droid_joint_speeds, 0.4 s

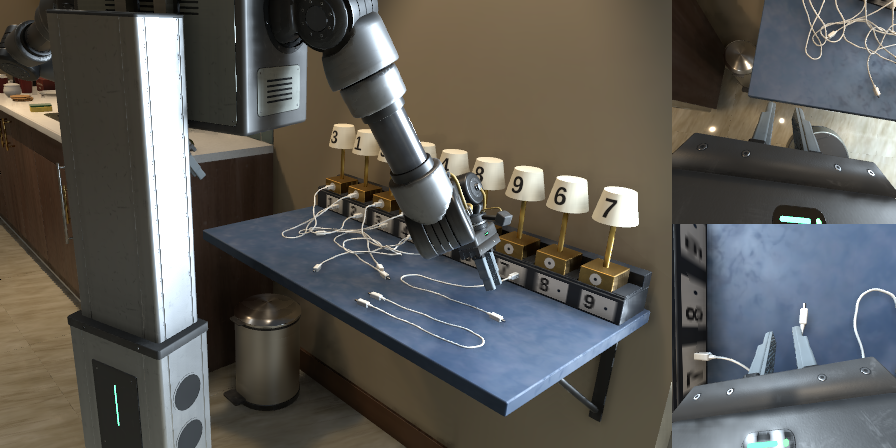R joints 12 27 -24 86 28 -100 87, 458 -454 67, -5 -45 -89, -99 11 0, 25. L joints 31 73 -66 130 -29 -41 89, 410 332 199, 53 -22 -82, -39 -92 0, 25. Torso joints 923. Base. Camera -753 -725 604, 83 45 -33, 49 -87 3

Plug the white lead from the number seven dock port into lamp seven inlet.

[-0.02, 0.00, 0.01, -0.06, 0.18, -0.18, 0.28, 0.77, 0.00, 0.00, 0.00, 0.00, 0.00, 0.00, 0.00, 0.77, 0.000, 0.000, 0.000, 0.000]
